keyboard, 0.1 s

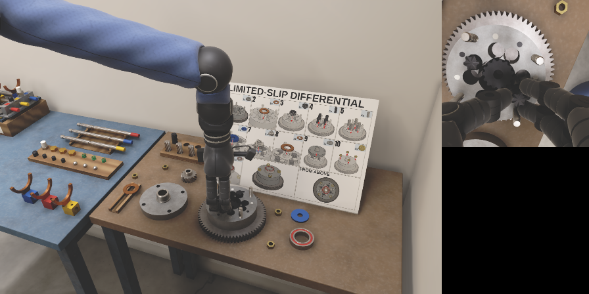R -32 641 686, 1 100 -3, -13 -3 -99, 7, tips 0 -15 176, 15 14 178, -15 14 178. Base. Camera 1524, -3 57 82, 100 6 0

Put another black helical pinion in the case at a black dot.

> f3 x7
